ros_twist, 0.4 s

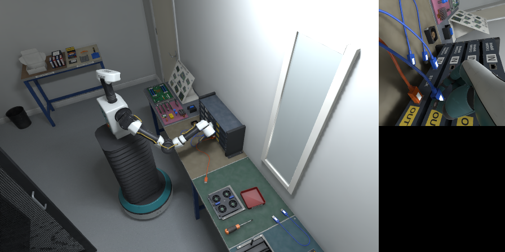R 592 -390 135, 59 -1 -81, 6 100 3, 8, tips 17 30 125, 16 61 127, 7 46 62, -10 43 55, -22 42 50. Base. Camera -241 -1477 1564, 36 62 -70, 83 -55 -6

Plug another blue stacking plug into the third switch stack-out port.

twist: {linear: {x: -0.001, y: 0.000, z: 0.001}, angular: {x: 0.00, y: 0.00, z: 0.00}}
gripper: {position: 0.023}
thumb: {thumb_x: -0.003, thumb_y: -0.038, thumb_z: 0.001}
index: {index_x: -0.003, index_y: 0.041, index_z: 0.000}
middle: {middle_x: 0.000, middle_y: -0.006, middle_z: 0.011}
ring: {ring_x: 0.000, ring_y: -0.005, ring_z: 0.010}
little: {little_x: 0.002, little_y: -0.005, little_z: 0.009}
cmd_vel: {linear: {x: -0.001, y: 0.000}, angular: {z: -0.001}}
